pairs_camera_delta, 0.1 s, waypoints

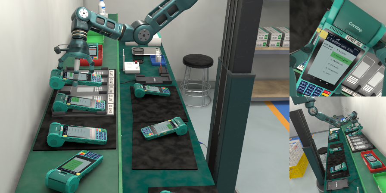R -285 -83 1457, -18 89 42, -16 -44 88, 112, tips 0 -59 156, 58 34 152, -58 34 152. Base. Camera 906, 3 -90 -44

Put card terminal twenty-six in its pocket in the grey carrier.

position x=-10 y=-49 z=+98 rotation rx=-0.4 ry=+2.1 rz=+1.9 grip=-14 thumb thumb_x=+0 thumb_y=+29 thumb_z=-2 index index_x=-10 index_y=-7 index_z=+1 middle middle_x=+12 middle_y=-8 middle_z=+1 | base forward=+0 left=+0 turn_left=+0.0
